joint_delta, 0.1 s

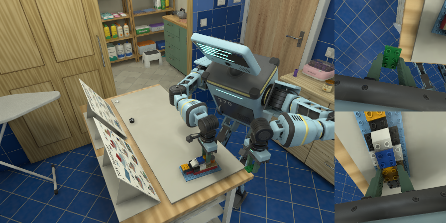R joints 123 -7 -87 66 -89 94 -80, 516 104 923, 0 0 -100, -46 -89 0, 30. L joints 147 60 -107 110 -76 91 21, 476 315 979, 1 0 -100, -47 -89 0, 31. Torso joints 364. Base. Camera 1185 543 1764, -57 -59 -58, -69 72 -5

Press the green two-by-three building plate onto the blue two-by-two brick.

R500495498493502505498514 L500500500500500500500469
